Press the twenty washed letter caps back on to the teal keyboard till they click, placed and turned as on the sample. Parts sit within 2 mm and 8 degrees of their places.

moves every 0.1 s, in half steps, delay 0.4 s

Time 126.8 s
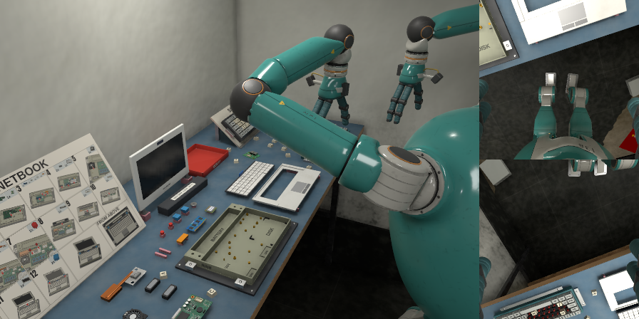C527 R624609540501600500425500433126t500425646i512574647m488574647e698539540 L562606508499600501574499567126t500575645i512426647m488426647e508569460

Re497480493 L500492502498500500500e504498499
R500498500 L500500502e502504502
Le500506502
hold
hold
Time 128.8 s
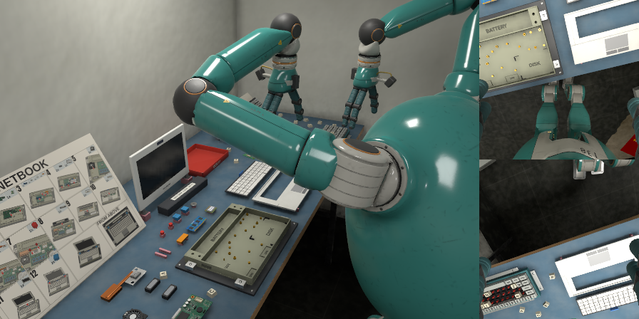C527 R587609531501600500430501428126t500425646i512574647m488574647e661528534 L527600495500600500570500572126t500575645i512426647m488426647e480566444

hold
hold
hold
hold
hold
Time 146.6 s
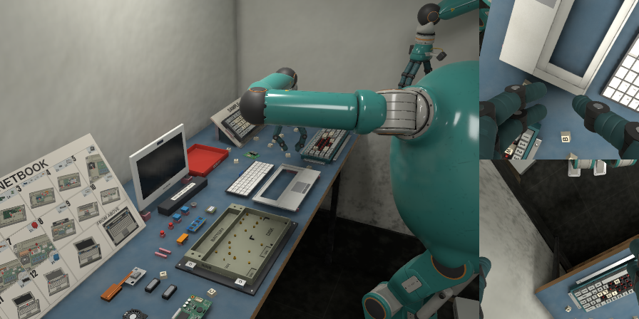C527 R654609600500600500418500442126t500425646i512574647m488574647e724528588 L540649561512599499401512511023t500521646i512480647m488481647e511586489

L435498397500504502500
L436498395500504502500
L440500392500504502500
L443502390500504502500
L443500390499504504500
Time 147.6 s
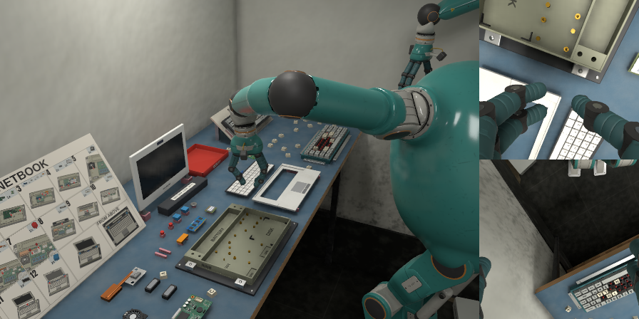C527 R654609600500600500418500442126t500425646i512574647m488574647e724528588 L506649506507600499402507518023t500521646i512480647m488481647e527563443

L458506385499504504500
L460508384500504502500
L467510381500504502500
L473514380501504504500e518502483
L480520380501504504500e514508482
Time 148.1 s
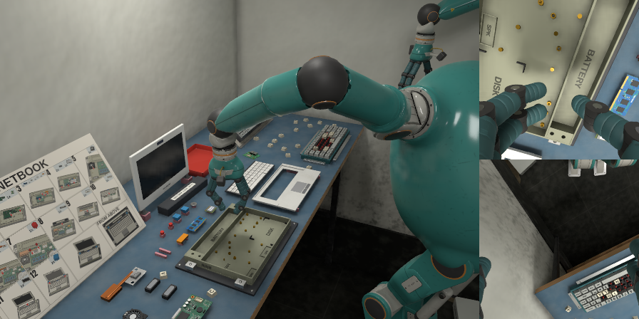C527 R654609600500600500418500442126t500425646i512574647m488574647e724528588 L491650471504600500402504521023t500521646i512480647m488481647e540553433

L491528386500504502500e507512485
L503538403499504504500
L513550427499504504500
L513548458
L508538483
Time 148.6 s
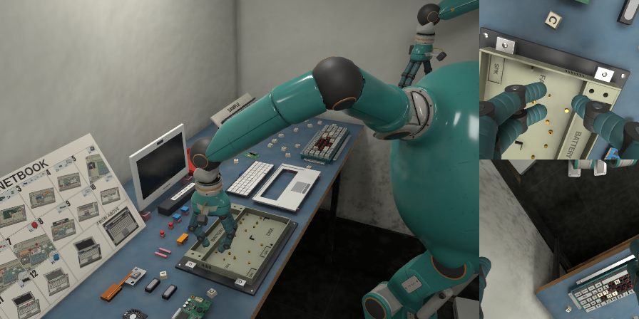C527 R654609599500600500418500442126t500425646i512574647m488574647e724528588 L484655439502600500403502525023t500521646i512480647m488481647e544554429

L503520496
L500506500500502500500
hold
hold
hold
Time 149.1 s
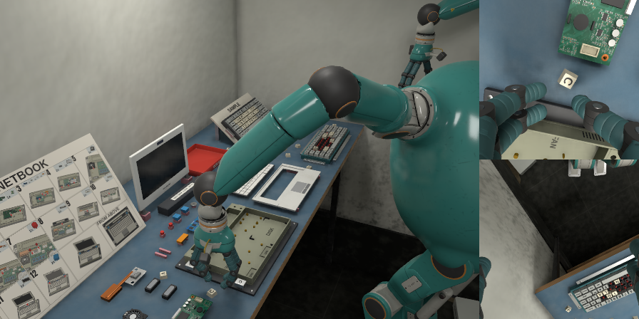C527 R654609600501600500418500442126t500425646i512574647m488574647e724528588 L486665428500600500404500526023t500521646i512480647m488481647e543557428

hold
L490508498
L481516494500502500500
L485512495
hold
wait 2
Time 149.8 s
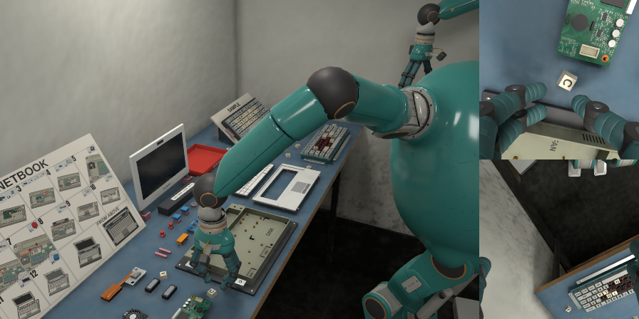C527 R654609600500600500418500442126t500425646i512574647m488574647e724528588 L485666428500600500404500527023t500521646i512480647m488481647e541558429

hold
L500510500t500495500i500505500m500504500
L498518500i500506500m500505500
L498518500t500495500i500506500m500505500
L498514500t500495500i500506500m500505500
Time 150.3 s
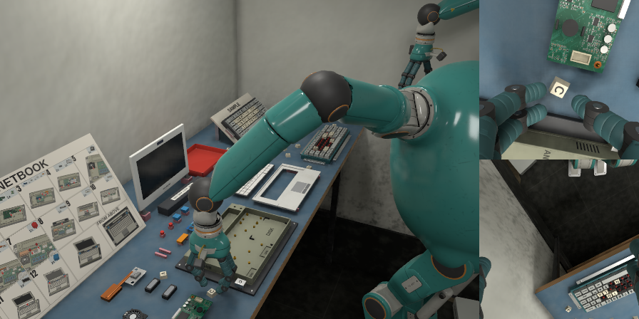C527 R654609600501600500418500442126t500425646i512574647m488574647e724528588 L483668427500600500404500528023t500521646i512480647m488481647e540559430

Lt500495500i500506500m500505500
L500504500t500495500i500506500m500505500
Lt500499500i500502499m500505500
Lt500500499i500501499m500505500
Lm500505500
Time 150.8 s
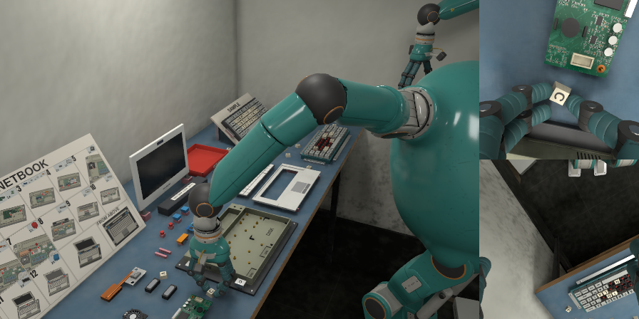C527 R654609600500600500418500442126t500425646i512574647m488574647e724528588 L483671427500600500404500528011t500514646i512486647m488487647e538561431

Lt500496499i500505499m500501499
L498500500
L498484502
L494462507
L492442529500498500500
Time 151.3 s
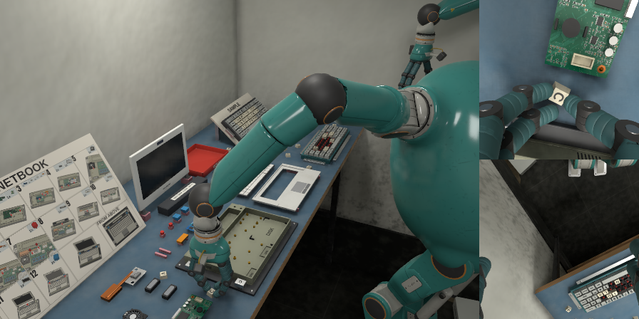C527 R654609600501600500418500442126t500425646i512574647m488574647e724528588 L483671427500600500404500528006t500513645i512487647m488494647e538561431

L492432558500496500500
L501442588500496500500e519478496
L511456608500496500500e512484500
L519470618500496500500e503486507
L529480620500494500500e494490511
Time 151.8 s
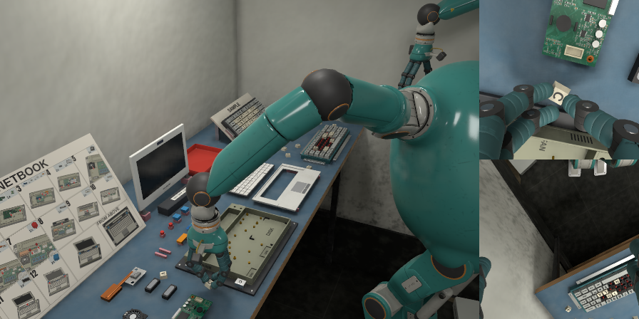C527 R654609599501600500418501442126t500425646i512574647m488574647e724528588 L482662432500600500404500527005t500512646i512487648m488493646e542556429

L535486621500494500500e489496512
L541490619500496498500e483504515
L544492617500496498500e476510518
L546492617500494500500e469516520
L548494616502494500500
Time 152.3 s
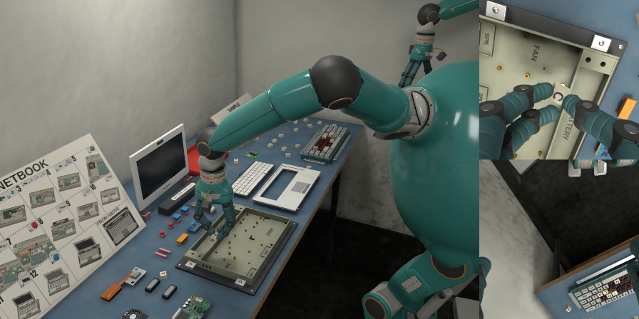C527 R654609600501600500418501442126t500425646i512574647m488574647e724528588 L487652462499600500403499523005t500512646i512487648m488493646e542553431

L550496614502494500500
L552498615500494498500
L555498613
L557498612500496500500
L559500612500494500500
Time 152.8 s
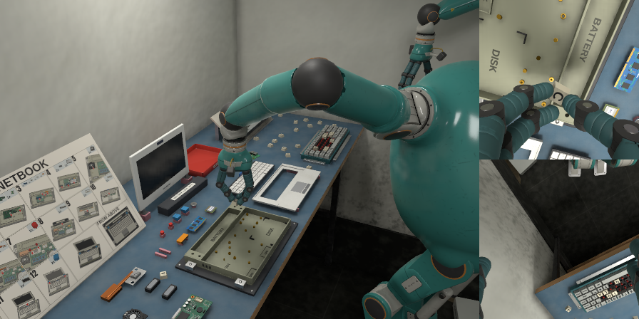C527 R654609600501600500418501442126t500425646i512574647m488574647e724528588 L500649494499600500402499519005t500512646i512487648m488493646e533557438

L559500612502494500500
L561500610502496500500e450556594
L564500607500496500500e460552604
L564502607500494500500e471546614
L566504605500494500500
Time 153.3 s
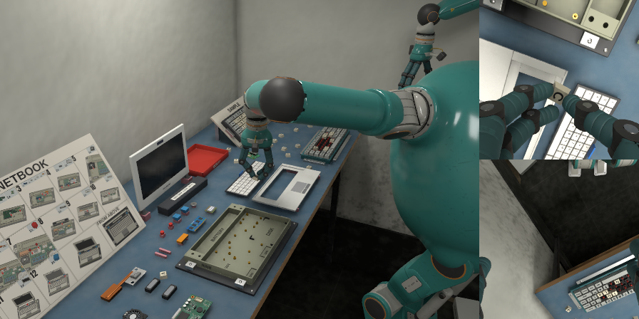C527 R654609599501600500418501442126t500425646i512574647m488574647e724528588 L514649522500600500401500515005t500512646i512487648m488493646e521569450

L568500606502496500500
L571504602500496500500
L573504603500496500500
L575504601502496500500
L576506599502496500500e537514618
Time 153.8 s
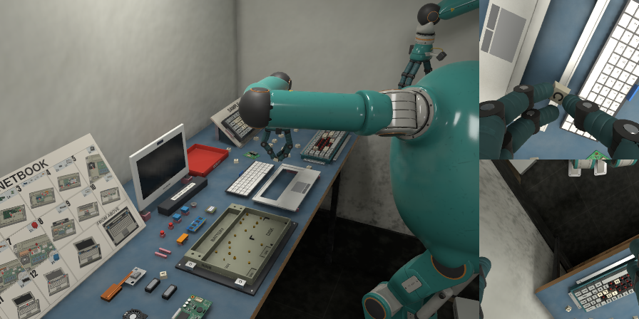C527 R654609600500600500418501442126t500425646i512574647m488574647e724528588 L532649552500600500401500510005t500512646i512487648m488493646e511583480

L580506598500494500500
L585508595500494500500
L588512587502496500500
L590518580502496500500
L585528562502496500500
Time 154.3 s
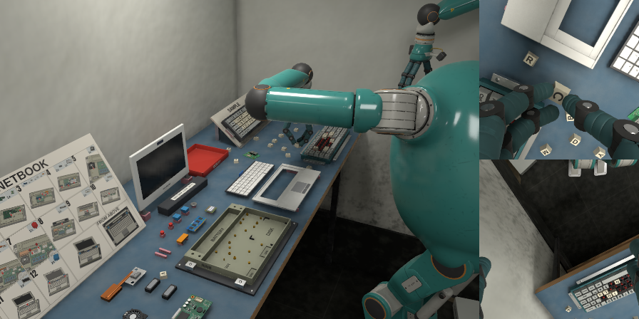C527 R654609600501600500418501442126t500425646i512574647m488574647e724528588 L555650583500600500400500505005t500512646i512487648m488493646e520592521

L575536544502496500500
L549538520
L522534504
L507522497
hold
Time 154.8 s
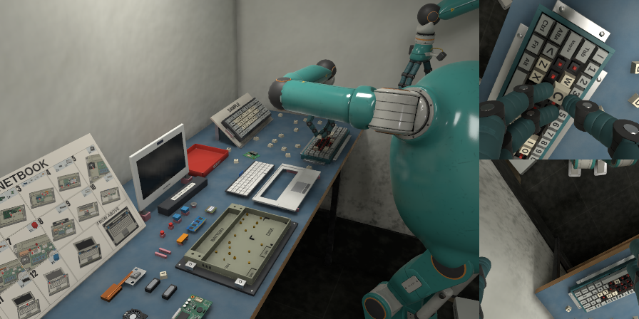C527 R654609600501600500418501442126t500425646i512574647m488574647e724528588 L577654602500600499400500501005t500512646i512487648m488493646e535595541

hold
hold
L498508500500506500500t500499500i500503499
L498516500500512500500t500499500i500501500
L500512500t500501500i500498500m500498500
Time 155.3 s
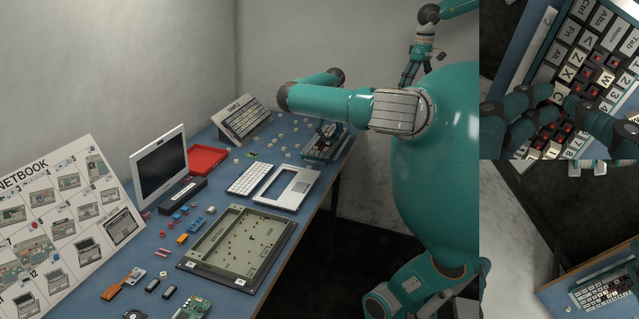C527 R654609600501600500418501442126t500425646i512574647m488574647e724528588 L584661605500600500400500500005t500512646i512487648m488493646e539599544

L500504500t500503500i500497500m500497500
Lt500504499i500495500m500495500
L500500498500500498500t500508499i500491499m500490500
L506494493500500482500m500491501
L510490490499500467500t500504500m500493501
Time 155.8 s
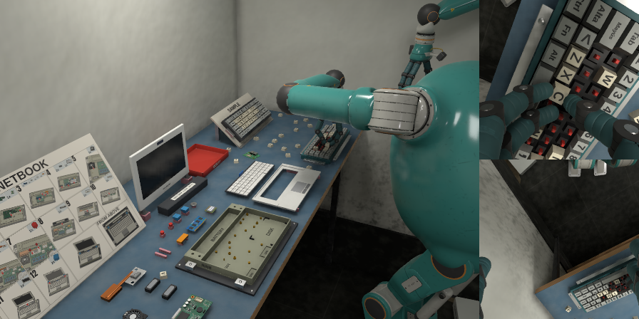C527 R654609600501600500418500442126t500425646i512574647m488574647e724528588 L584663605500600500400500505008t500514646i512486647m488492646e539600544

L508492491499500475500i500501500
Li500502500m500498500
hold
Li500501500
Li500501500
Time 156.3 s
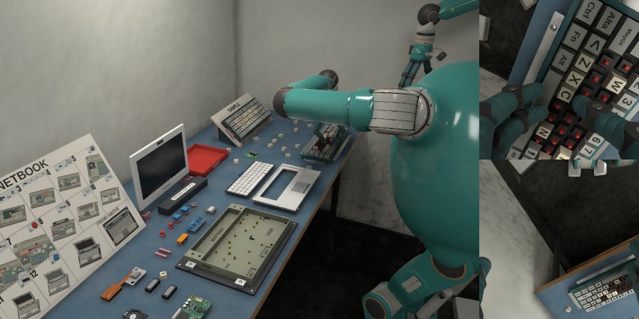C527 R654609599501600500418501442126t500425646i512574647m488574647e724528588 L586662603516599499401516505024t500521645i512478647m488482647e536603540

hold
L506502501
L518502502
L520504502
L510506502
L500516500
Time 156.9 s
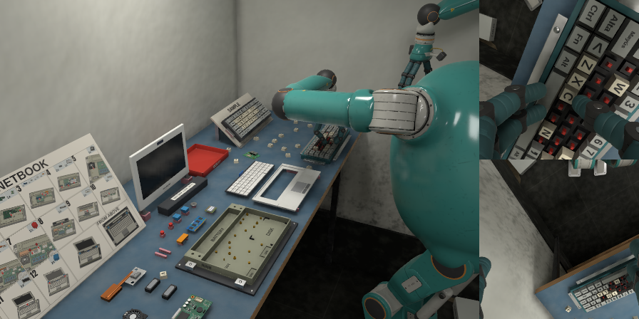C527 R654609600501600500418501442126t500425646i512574647m488574647e724528588 L587662603516599499401516505023t500521646i512480647m488481646e536603540

L496530499
L496536499
hold
L504530499t500506503
Lt500507504
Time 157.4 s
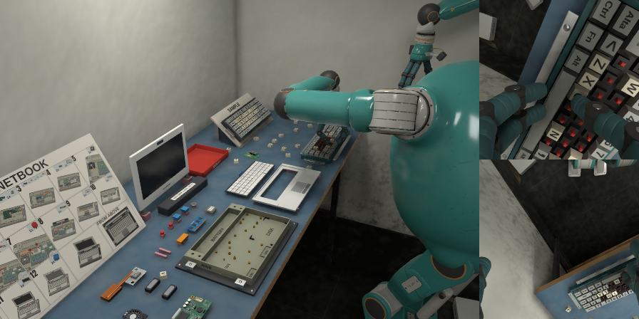C527 R654609599501600500418501442126t500425646i512574647m488574647e724528588 L588663603515599500401515505020t500518644i512480647m488481646e537604541

Lt500509505
L506516499t500510506
L504498499499502496500t500511506
L486476489498504498500t500510506
L457454471498508500500t500509504
L435446448500510500500t500501500
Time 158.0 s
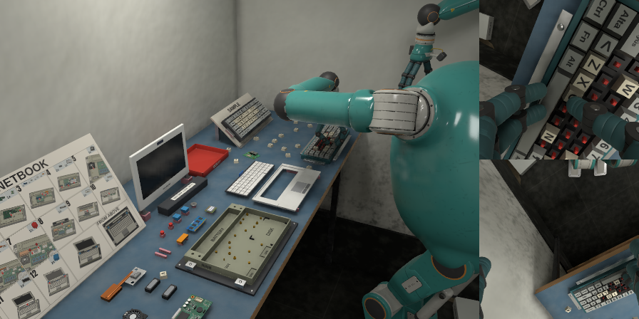C527 R654609599501600500418501442126t500425646i512574647m488574647e724528589 L588664603514599500401514505018t500516642i512480647m488481646e537604541

L421460427500512500500t500495497
L413474415500514500500
L412484411500514502500t500496498
L412488409500514502500
L415492407498514502500
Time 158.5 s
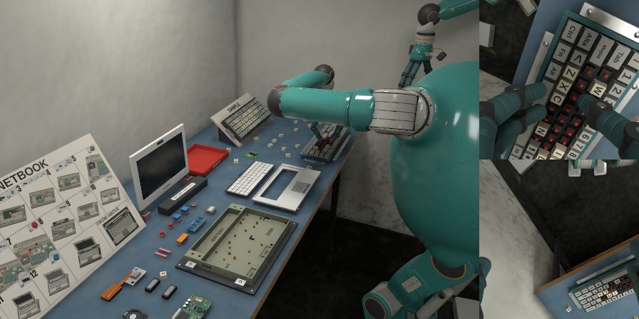C527 R654609600500600500418500442126t500425646i512574647m488574647e724528588 L580655597515599499402515510029t500527648i512480647m488481646e530599535

L417494408498512502500
L417494408500512502500
L417494406500514502500e485462385
L419496406500514502500
L420498404500514502500
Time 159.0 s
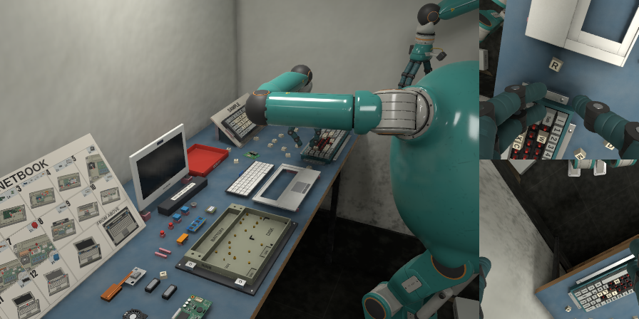C527 R654609600500600500418500442126t500425646i512574647m488574647e724528588 L556650573513599498404513523023t500521645i512480647m488481646e515594507

L420498404500514502500
L420498404500512502500
L420500404502512502500
L421500404501514504500
L422500402499514504500
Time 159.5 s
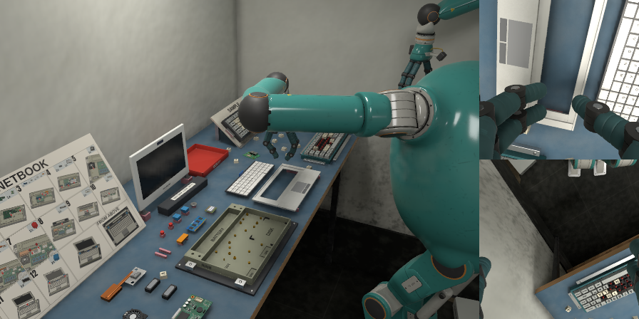C527 R654609600500600500418500442126t500425646i512574647m488574647e724528589 L532649547510599497407511535023t500521645i512480647m488481646e512584475

L422500402500514502500
L422500401502514502500
L422502401502514502500
L422502401502514502500
L425502399502514502500
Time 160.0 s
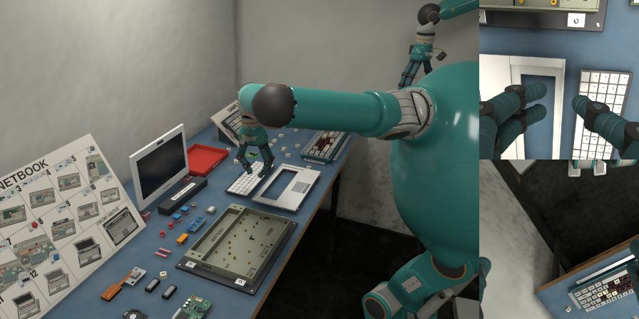C527 R654609599500600500418500442126t500425646i512574647m488574647e724528588 L508649518507600496412508548023t500521645i512480647m488481646e522568448

L425502399502514502500
L427504399502514502500e511496486
L427508399501514504500
L427508397501514504500
L429510396500514502500
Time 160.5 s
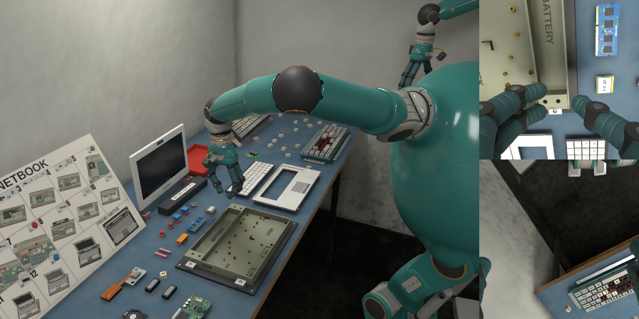C527 R654609600500600500418500442126t500425646i512574647m488574647e724528588 L486649490505600498419505559023t500521645i512480647m488481646e530559441

L431514398502514502500
L433520397502514502500
L444530405501514504500
L459546420499512504500
L474550446500510502500
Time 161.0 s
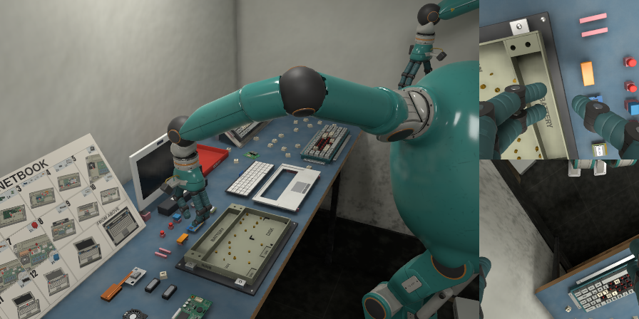C527 R654609600500600500418500442126t500425646i512574647m488574647e724528588 L466652462502600499427503568023t500521645i512480647m488481646e529562441

L489546475500508502500
L497532493500506502500
hold
L500502500
hold
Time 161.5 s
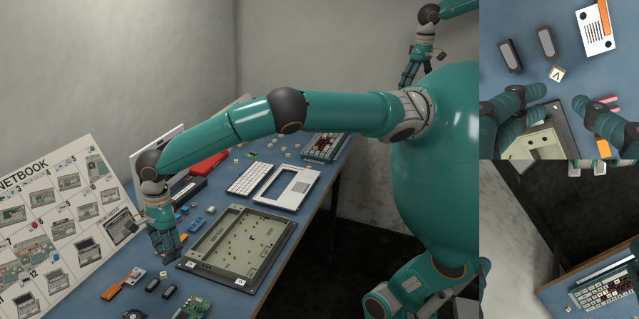C527 R654609599500600500418500442126t500425646i512574647m488574647e724528588 L455661442501600500434501575023t500521645i512480647m488481646e523572445

hold
hold
hold
L500498502
hold
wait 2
